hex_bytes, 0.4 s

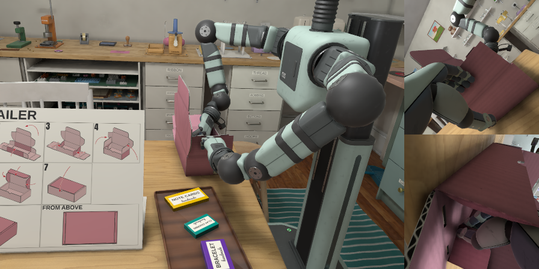R -14 514 1049, -75 64 -16, 18 -4 -98, 0, tips 18 32 104, 18 44 106, 5 40 103, -10 36 100. L 58 447 823, -15 78 60, 20 62 -76, 62, tips 13 -2 104, 18 -76 105, 3 -77 105, -11 -76 103. Base. Camera 1271, 2 41 91, 100 -6 0

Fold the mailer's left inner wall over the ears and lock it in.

800800800800800800FFF80080080080080080080080080080080080081C6519CE7887DF8013A2800800800800800800800800800800800800800800800
